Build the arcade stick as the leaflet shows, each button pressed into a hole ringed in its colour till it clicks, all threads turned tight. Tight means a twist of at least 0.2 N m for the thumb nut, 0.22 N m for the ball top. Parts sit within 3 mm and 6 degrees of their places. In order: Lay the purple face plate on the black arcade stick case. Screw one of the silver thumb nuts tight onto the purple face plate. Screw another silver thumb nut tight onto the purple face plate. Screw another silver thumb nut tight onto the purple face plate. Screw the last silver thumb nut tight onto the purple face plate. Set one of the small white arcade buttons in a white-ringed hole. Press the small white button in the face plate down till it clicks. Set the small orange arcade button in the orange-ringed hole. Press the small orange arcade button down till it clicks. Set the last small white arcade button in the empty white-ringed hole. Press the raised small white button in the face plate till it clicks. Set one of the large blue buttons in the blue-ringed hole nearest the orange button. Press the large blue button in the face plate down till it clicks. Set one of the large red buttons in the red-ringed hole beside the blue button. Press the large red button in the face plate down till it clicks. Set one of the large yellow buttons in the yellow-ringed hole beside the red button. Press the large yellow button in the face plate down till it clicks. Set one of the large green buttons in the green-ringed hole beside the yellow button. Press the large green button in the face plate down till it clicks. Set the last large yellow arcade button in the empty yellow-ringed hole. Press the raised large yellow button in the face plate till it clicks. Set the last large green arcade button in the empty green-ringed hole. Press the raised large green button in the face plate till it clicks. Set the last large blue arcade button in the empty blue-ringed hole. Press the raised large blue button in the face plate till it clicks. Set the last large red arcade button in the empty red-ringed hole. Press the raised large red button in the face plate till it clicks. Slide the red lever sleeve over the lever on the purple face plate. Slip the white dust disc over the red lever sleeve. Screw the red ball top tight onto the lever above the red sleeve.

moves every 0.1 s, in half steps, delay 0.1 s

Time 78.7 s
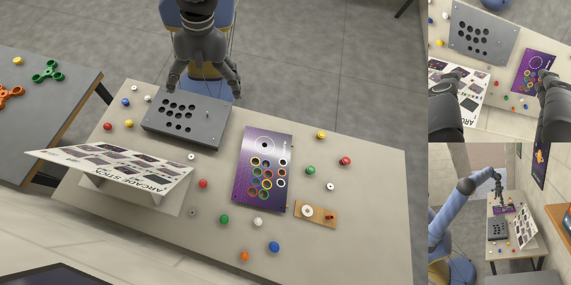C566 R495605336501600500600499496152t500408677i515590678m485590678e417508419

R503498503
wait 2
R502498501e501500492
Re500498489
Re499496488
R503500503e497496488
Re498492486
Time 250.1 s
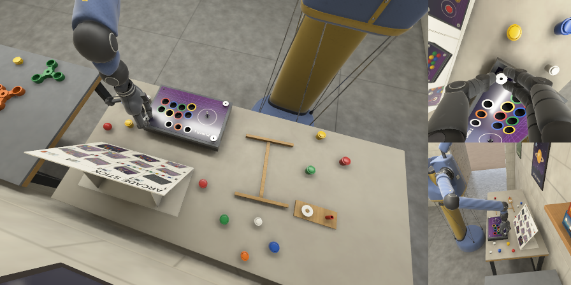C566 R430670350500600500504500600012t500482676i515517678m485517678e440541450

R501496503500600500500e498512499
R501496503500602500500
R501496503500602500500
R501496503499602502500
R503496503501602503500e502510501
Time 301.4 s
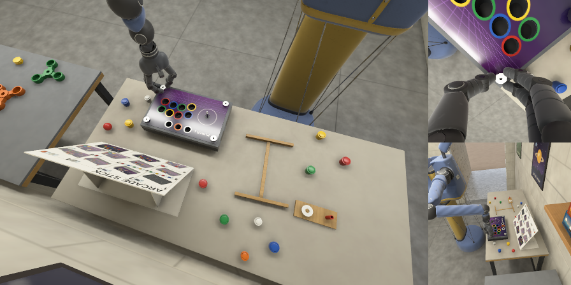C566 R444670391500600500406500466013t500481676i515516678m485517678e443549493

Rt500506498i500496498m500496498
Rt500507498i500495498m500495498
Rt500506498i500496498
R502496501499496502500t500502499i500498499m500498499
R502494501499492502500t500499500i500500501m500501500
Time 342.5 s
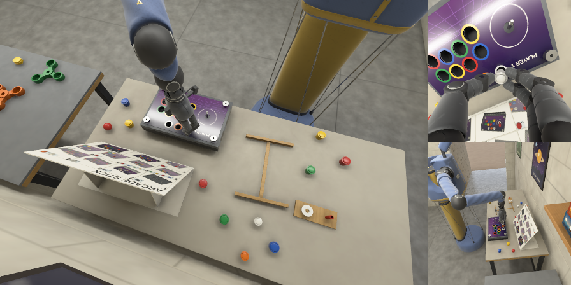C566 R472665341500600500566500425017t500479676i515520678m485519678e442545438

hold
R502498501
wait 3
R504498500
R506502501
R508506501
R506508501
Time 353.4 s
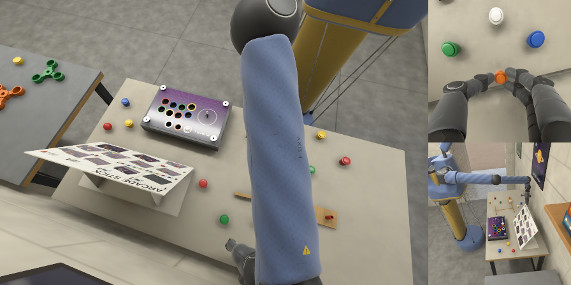C566 R523671229500600499580500440018t500479676i515520678m485518678e520555336

R465438568502494501500t500506498e409426542
R457452586503494499500t500507498i500494498m500495498e405426552
R451470601503492499500e399448564
R446480607501492498500e396462576
R445496613501492498500i500493498
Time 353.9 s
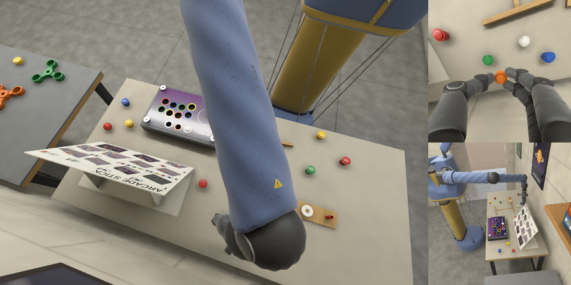C566 R512661251499600499584500445017t500479676i515519678m485518678e492537353

R440498615503492499500
R440498614503490499500
R442498614503490497500
R442496614503490499500e427490590
R443496613503490499500e433486591
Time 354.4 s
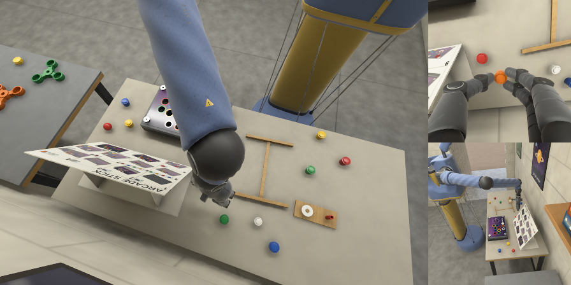C566 R496661281499600499588500452017t500479676i515519678m485518678e468533378

R444496611501492498500e439488593
R442498614503492499500
R440496614503490499500i500494498m500497499
R440498614502490501500t500508497m500496499
R443498613500492500500
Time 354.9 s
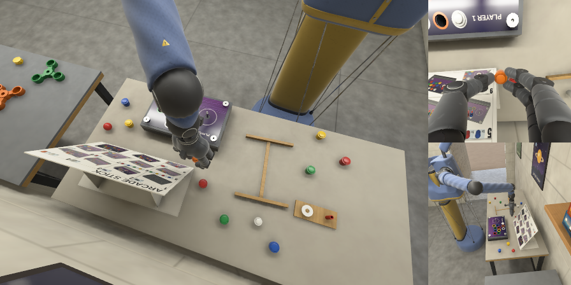C566 R480661310499600499592500460017t500479676i515519678m485518678e452531406

R447496610501492498500t500505498i500495498m500498499
R447498603503494499500
R451500594502494501500
R459502582502494501500
R468504567502494501500
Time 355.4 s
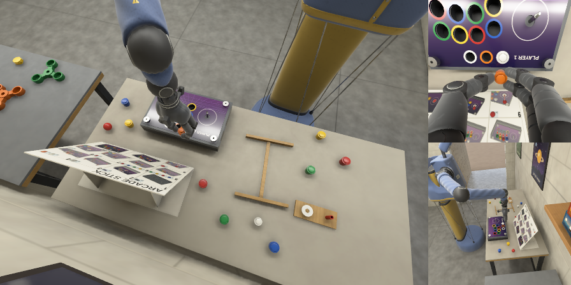C566 R466662336500600499594500466018t500479676i515520678m485519678e443532433

R478506549
R486510531500498500500
R493510516500498500500
R499508506
R504504502
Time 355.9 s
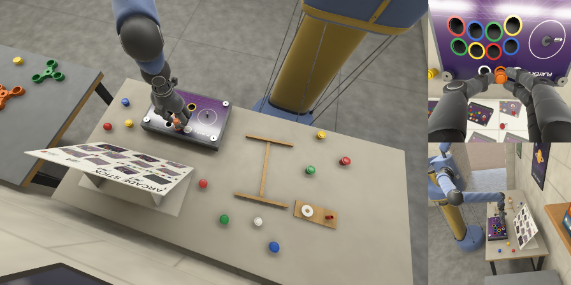C566 R462665344500600500595500468018t500479676i515520678m485519678e442534441

hold
hold
R502496501
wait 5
R505496498
hold
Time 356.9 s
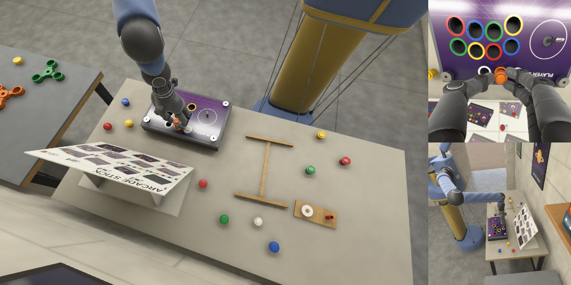C566 R462665344500600500595500468018t500479676i515520678m485519678e442534441

hold
hold
R502498501
R503502499
R503504497
R503506497
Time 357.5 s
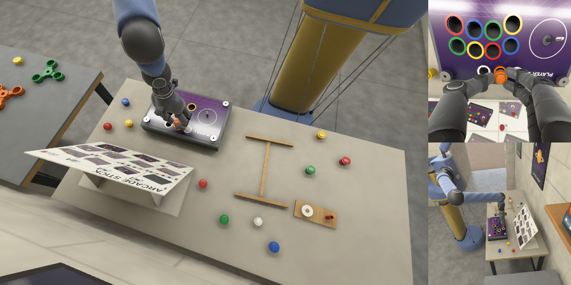C566 R463666343500600500595500468018t500479676i515520678m485519678e442535440

R503506499
R504504502
R504504502
R504504502
R502506501
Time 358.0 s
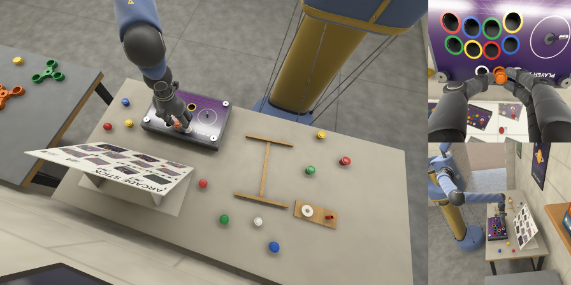C566 R463668343500600500595500468018t500479676i515519678m485519678e442536439

R502496501
Rt500507498m500498500
hold
hold
Rt500506498i500494498
